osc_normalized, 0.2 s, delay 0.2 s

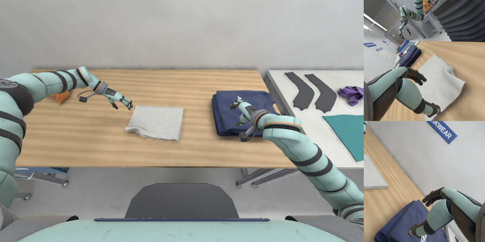R 413 -216 1015, 33 6 -94, 93 17 34, 60, tips 12 3 105, 18 75 105, 3 75 105. L 531 300 924, -1 -9 -100, 9 99 -9, 60, tips 13 -3 105, 18 -75 105, 3 -76 105. Base. Head 0 53. Camera 92 0 1445, 56 0 -83, 0 -100 0

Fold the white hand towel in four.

[0.001, 0.001, -0.087, 0.000, 0.000, 0.000, -0.48, 0.000, 0.000, 0.000, 0.000, 0.000, 0.000, 0.000, 0.000, 0.000, 0.000, 0.001, -0.088, 0.000, 0.000, 0.000, -0.47, 0.000, 0.000, 0.000, 0.000, 0.000, 0.000, 0.000, 0.000, 0.000, 0.000, 0.000, 0.000, 0.000, 0.000]
